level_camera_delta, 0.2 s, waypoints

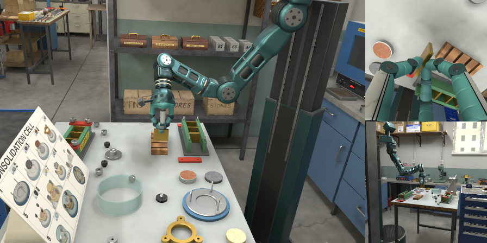R -45 541 1093, -1 100 -1, -10 1 99, 2, tips 0 -15 153, 6 3 150, -5 3 151. Base. Camera 1538, 3 42 91, 100 -7 0

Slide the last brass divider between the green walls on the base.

R504491483499499500535t500533478i468481469m533481467 B500500500
